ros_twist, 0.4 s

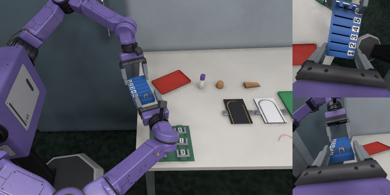R 562 1 154, -18 98 2, 98 18 -1, 70. L 532 118 144, 7 -40 -91, -98 -18 0, 82. Camera 511 -571 746, 6 69 -72, 99 -13 -4

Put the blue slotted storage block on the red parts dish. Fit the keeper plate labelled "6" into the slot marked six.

right_twist: {linear: {x: 0.010, y: -0.043, z: 0.004}, angular: {x: 0.00, y: 0.00, z: 0.00}}
right_gripper: {position: 0.070}
left_twist: {linear: {x: 0.000, y: 0.000, z: 0.000}, angular: {x: 0.00, y: 0.00, z: 0.00}}
left_gripper: {position: 0.072}
